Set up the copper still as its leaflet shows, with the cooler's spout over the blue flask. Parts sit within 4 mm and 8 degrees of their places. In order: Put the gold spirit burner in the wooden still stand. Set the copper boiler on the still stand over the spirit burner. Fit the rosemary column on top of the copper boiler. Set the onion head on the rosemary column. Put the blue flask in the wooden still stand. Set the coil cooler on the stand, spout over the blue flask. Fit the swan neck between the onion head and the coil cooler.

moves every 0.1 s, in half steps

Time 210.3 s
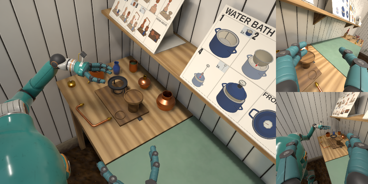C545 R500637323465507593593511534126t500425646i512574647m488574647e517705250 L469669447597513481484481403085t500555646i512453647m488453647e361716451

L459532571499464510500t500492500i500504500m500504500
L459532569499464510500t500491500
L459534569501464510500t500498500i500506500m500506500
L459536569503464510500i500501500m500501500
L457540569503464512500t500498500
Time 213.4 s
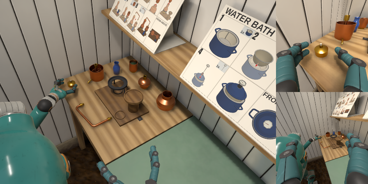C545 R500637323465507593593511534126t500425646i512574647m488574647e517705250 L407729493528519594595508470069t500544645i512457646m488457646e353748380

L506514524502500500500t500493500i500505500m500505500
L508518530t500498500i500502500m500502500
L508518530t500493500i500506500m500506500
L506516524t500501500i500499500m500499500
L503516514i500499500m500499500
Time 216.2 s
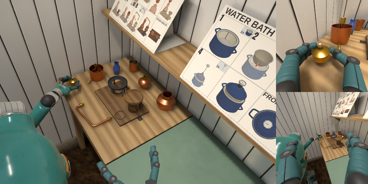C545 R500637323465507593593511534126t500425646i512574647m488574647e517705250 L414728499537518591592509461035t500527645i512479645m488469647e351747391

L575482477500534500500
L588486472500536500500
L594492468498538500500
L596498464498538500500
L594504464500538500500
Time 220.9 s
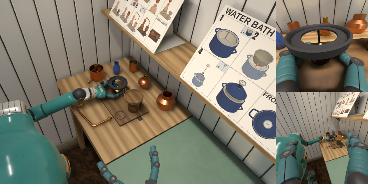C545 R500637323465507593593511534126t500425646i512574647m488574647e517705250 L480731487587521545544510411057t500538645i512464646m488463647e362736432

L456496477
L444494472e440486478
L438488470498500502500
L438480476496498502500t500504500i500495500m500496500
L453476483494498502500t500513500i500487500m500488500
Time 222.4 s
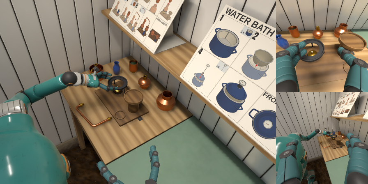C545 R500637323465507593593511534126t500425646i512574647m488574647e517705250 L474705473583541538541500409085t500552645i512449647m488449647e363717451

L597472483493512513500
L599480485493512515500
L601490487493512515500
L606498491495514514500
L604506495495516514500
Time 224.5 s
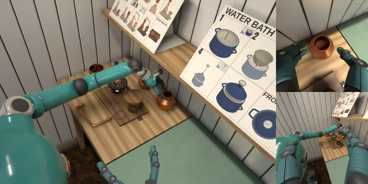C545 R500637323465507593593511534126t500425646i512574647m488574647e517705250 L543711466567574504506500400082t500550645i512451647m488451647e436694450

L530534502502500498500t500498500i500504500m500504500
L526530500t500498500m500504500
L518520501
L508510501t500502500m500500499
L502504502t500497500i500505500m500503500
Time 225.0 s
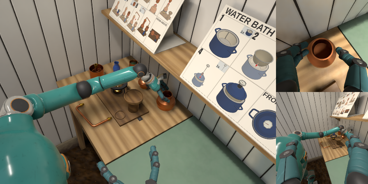C545 R500637323465507593593511534126t500425646i512574647m488574647e517705250 L550718466568574504506501400074t500547645i512456647m488456647e440695446

Lt500498500i500501500m500501500
Lt500496500i500503500m500504500
Lt500497500i500503500
Lt500490500i500511500m500511500
Lt500488500m500511500
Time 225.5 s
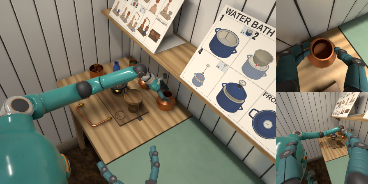C545 R500637323465507593593511534126t500425646i512574647m488574647e517705250 L550718466568574505506501400063t500542645i512461647m488461647e440695446

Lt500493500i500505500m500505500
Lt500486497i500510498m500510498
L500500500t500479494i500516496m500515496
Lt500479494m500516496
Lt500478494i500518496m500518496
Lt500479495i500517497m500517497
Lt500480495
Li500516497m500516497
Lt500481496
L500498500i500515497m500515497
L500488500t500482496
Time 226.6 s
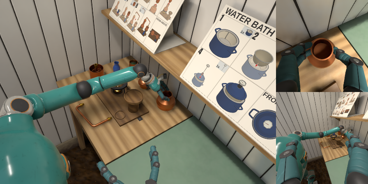C545 R500637323465507593593511534126t500425646i512574647m488574647e517705250 L550718466567574505506501400051t500535645i512467647m488467646e440695446

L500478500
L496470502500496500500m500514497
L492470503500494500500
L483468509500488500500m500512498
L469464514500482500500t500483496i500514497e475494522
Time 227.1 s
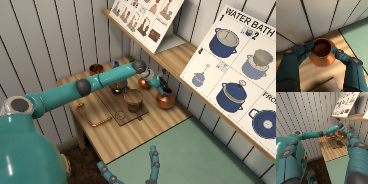C545 R500637323465507593593511534126t500425646i512574647m488574647e517705250 L547710468567574510513501401047t500533645i512471646m488468646e439693448

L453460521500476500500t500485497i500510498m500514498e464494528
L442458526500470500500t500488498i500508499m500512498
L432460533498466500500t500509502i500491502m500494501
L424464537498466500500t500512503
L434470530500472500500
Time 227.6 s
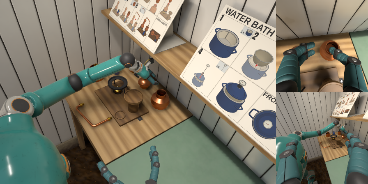C545 R500637323465507593593511534126t500425646i512574647m488574647e517705250 L531700475563573526538500408037t500528644i512473646m488473646e428692456

L467486514
hold
L502502500
L500502498500500500500t500506500i500494500m500494500
L502504494t500515500i500485500m500485500
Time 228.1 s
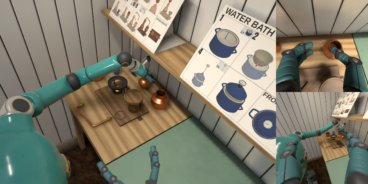C545 R500637323465507593593511534126t500425646i512574647m488574647e517705250 L527698477561573530544500410050t500534645i512467646m488467646e426692457

L505508492t500520500i500480500m500480500
L507510489t500515500
L505510490
L505508490500502500500m500497500
L505508490
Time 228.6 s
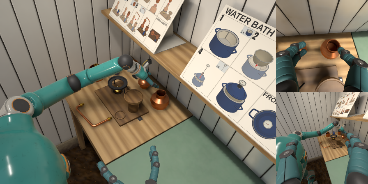C545 R500637323465507593593511534126t500425646i512574647m488574647e517705250 L528701474561573530543500410085t500552645i512449646m488449646e427694456

L505508490
L505510490500500502500
L505508490
L505508490
L505508490500502500500
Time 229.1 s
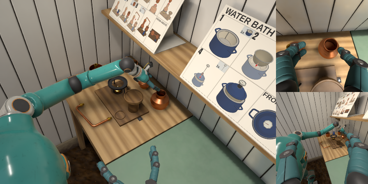C545 R500637323465507593593511534126t500425646i512574647m488574647e517705250 L530703471561574530543501410085t500552645i512449646m488449646e428695455

L505510490
L505510490
L505510490
L505508490
L505508490
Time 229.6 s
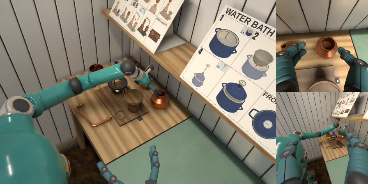C545 R500637323465507593593511534126t500425646i512574647m488574647e517705250 L531706469561574529542501409085t500552645i512449646m488449646e429696454

L503508490
L503510490500502502500
L505510490
L505508490
L505508490
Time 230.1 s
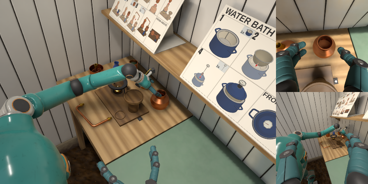C545 R500637323465507593593511534126t500425646i512574647m488574647e517705250 L532708466561574529542501409085t500552645i512449646m488449646e430698453

L503508492
hold
L502502498
hold
L500500500
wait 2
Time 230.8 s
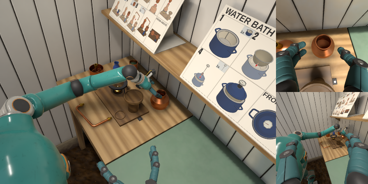C545 R500637323465507593593511534126t500425646i512574647m488574647e517705250 L533709465561574529542501409085t500552645i512449646m488449646e430698452

L508510503t500496500i500502500m500502500
L520520505500502498500t500493500i500506500m500506500
L529532508t500494500
L531536510t500497500i500506500m500505500
L527530508i500503500m500503500
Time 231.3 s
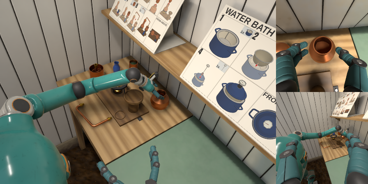C545 R500637323465507593593511534126t500425646i512574647m488574647e517705250 L538714466561574528541501409075t500546645i512454646m488454646e433700450

L518520507
L510512503t500503500
Lt500498500i500504500m500504500
Lt500498500i500501500m500501500
Lt500496500i500503500m500503500
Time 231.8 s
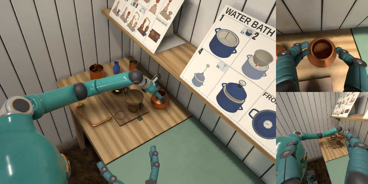C545 R500637323465507593593511534126t500425646i512574647m488574647e517705250 L541718467562574528541501409070t500545646i512458646m488458646e435700448

Li500503500m500503500
Lt500490500i500512500m500512500
Lt500488500i500512500m500512500
Lt500488500i500511500m500511500
Lt500499500i500501500m500501500
Lt500490498i500507499m500507499
Lt500481495i500514497m500514497
Lt500475492i500519495m500519495
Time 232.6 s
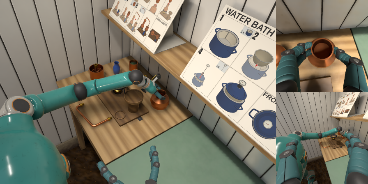C545 R500637323465507593593511534126t500425646i512574647m488574647e517705250 L541718467562574528541501409052t500536646i512467647m488467647e435700448

Lt500476493
Lt500475493i500520495m500521495
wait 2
L500490500
L500480500
L500472502
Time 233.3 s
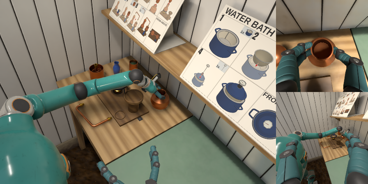C545 R500637323465507593593511534126t500425646i512574647m488574647e517705250 L541717467561574528541501409050t500535645i512467647m488467647e435699448

L500474500
L500482500e498488506
hold
hold
L500498498500502500500
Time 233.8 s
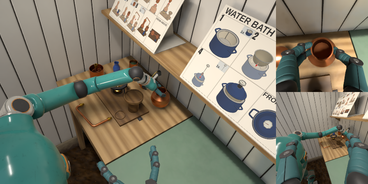C545 R500637323465507593593511534126t500425646i512574647m488574647e518705250 L541713468561574528541501409050t500535645i512467647m488467647e435697449

hold
hold
L500488500
L498476500
L496468500
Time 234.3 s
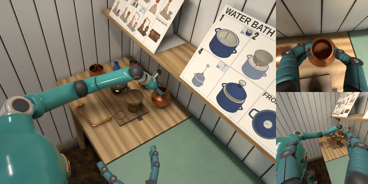C545 R500637323465507593593511534126t500425646i512574647m488574647e518705250 L541711467562574528540501408050t500535645i512467647m488467647e436696449

L494470502
L485464511
L471456520498500500500
L454452529498498502500
L436452536500496502500
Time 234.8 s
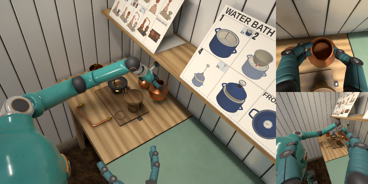C545 R500637323465507593593511534126t500425646i512574647m488574647e518705250 L535700472561574527541500409050t500535645i512467647m488467647e433692453

L423458543500494502500
L415464546498492502500e440488534
L411474544498488502500e434488532
L406480540500486502500e430494529
L404486534500482502500e429498525
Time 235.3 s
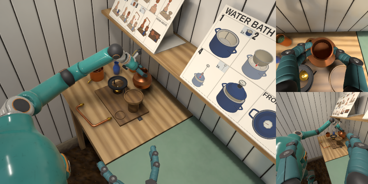C545 R500637323465507593593511534126t500425646i512574647m488574647e517705250 L511692484557575533549501413050t500535645i512467647m488467647e416690462

L404490527498480502500
L405494514498480504500
L412498504500478504500
L429502495500478502500
L447504490500482502500
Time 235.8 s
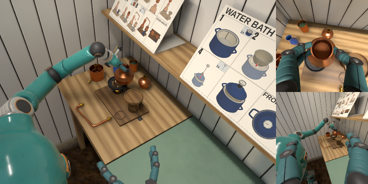C545 R500637323465507593593511534126t500425646i512574647m488574647e517705250 L487691487548576543565502424050t500535645i512467647m488467647e398691466

L463506492498486502500
L474508500498490502500
L480510505500494500500
L482508505500496500500
L488506503500496502500
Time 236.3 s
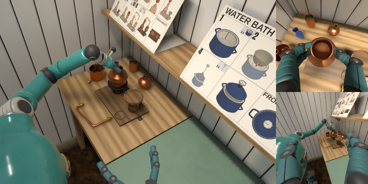C545 R500637323465507593593511534126t500425646i512574647m488574647e517705250 L480694488544577546571502430050t500535645i512467647m488467647e393692466

hold
L500498500500500500500
hold
hold
L502508500500500498500
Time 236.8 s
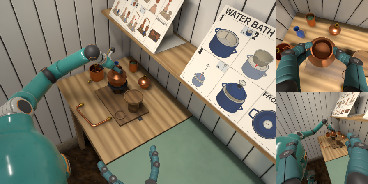C545 R500637323465507593593511534126t500425646i512574647m488574647e517705250 L479694488543577547572502430050t500535645i512467647m488467647e393692466

L504516500
L502516500
L500514498
L500512498
L500512500
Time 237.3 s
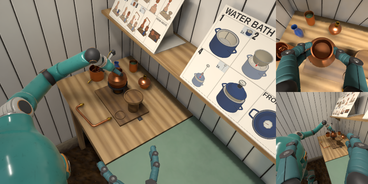C545 R500637323465507593593511534126t500425646i512574647m488574647e517705250 L480698488544577547572501430050t500535645i512467647m488467647e392695465

L500506500e492498501
hold
L500502500500500500500
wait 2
Lt500488498i500511498m500510498
Lt500501500i500501500m500501500
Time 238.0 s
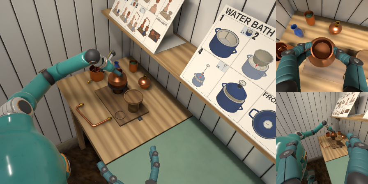C545 R500637323465507593593511534126t500425646i512574647m488574647e517705250 L480699488544577547572502430051t500535645i512467647m488467647e391694465

Lt500501500i500499500m500498500
L500502500t500502500i500497500m500497500
Lt500503500i500496500m500496500
Lt500507500i500491500m500492500
Lt500509500i500491500m500491500
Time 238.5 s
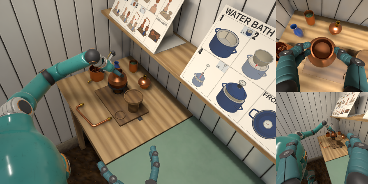C545 R500637323465507593593511534126t500425646i512574647m488574647e517705250 L480699488544577547572501430063t500541645i512461647m488461647e391694465

Lt500506500
hold
hold
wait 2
L493488492
L487476487
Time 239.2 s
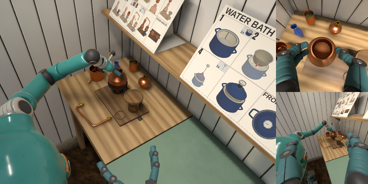C545 R500637323465507593593511534126t500425646i512574647m488574647e517705250 L479699488544577547572501430072t500545645i512456647m488456647e391694465

L483468481
L483466481
L489472491
L498478504500502498500
L510482525502504498500
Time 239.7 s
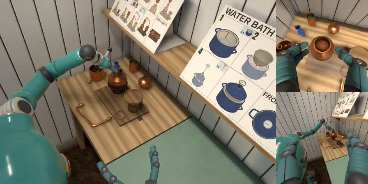C545 R500637323465507593593511534126t500425646i512574647m488574647e517705250 L476691484544576547572501430072t500545645i512456647m488456647e390691466

L521484543502506498500
L534496564502506498500
L543510579502506498500t500504500i500496500m500496500
L546524587502504498500t500507500i500493500m500493500
L546536589t500506500
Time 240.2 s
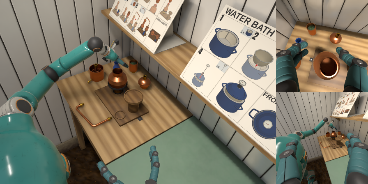C545 R500637323465507593593511534126t500425646i512574647m488574647e517705250 L484690500548575545568501427076t500547645i512454647m488454647e396689466

L542550587502500498500
L536556586
L526562584
L517566579502498498500
L511562567
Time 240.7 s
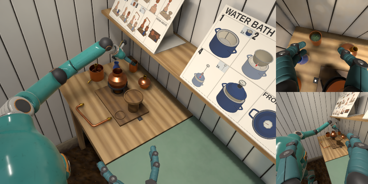C545 R500637323465507593593511534126t500425646i512574647m488574647e517705250 L494704523549575545568500426085t500552645i512449647m488449647e406692464

L504554554502498500500
L501540538502498500500
L498528524
L499514510
L500504502
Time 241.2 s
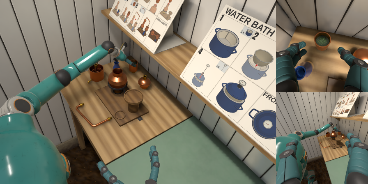C545 R500637323465507593593511534126t500425646i512574647m488574647e517705250 L495716535549574546569501427085t500552645i512449647m488449647e410693463

L500500500500498500500
hold
hold
L506508504t500493500i500504500m500504500
L511516509i500505500m500505500
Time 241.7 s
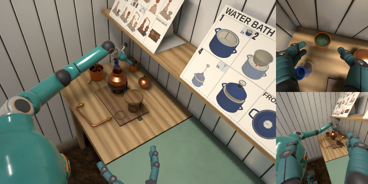C545 R500637323465507593593511534126t500425646i512574647m488574647e517705250 L496716535548574547569501428084t500551645i512450647m488450647e411693463

L517526515m500505500
L521532521500500498500t500498500i500505500m500505500
L523534520
L521530519m500502500
L515524515t500501500i500502500m500502500
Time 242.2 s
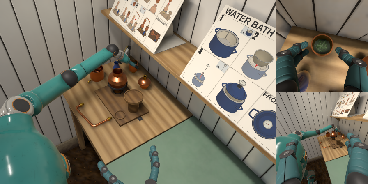C545 R500637323465507593593511534126t500425646i512574647m488574647e517705250 L501724540549574546569500428072t500546645i512456647m488456647e421690460

L511516509t500496500i500505500m500506500
Lt500499500i500500499m500501500
Li500499500m500499500
hold
L500502502t500496500i500505500m500505500
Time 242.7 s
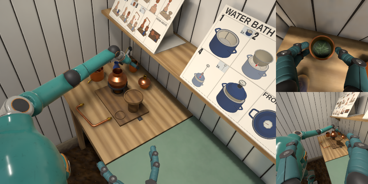C545 R500637323465507593593511534126t500425646i512574647m488574647e517705250 L502726541549574547569500428070t500544645i512457646m488458647e424689459

Lt500488500i500512500m500512500
Lt500488500i500512500m500512500
Lt500498500i500501500m500501500
Lt500495499i500503499m500504499
Lt500488497i500508498m500509498
Lt500484497i500512498m500512498
Lt500485497
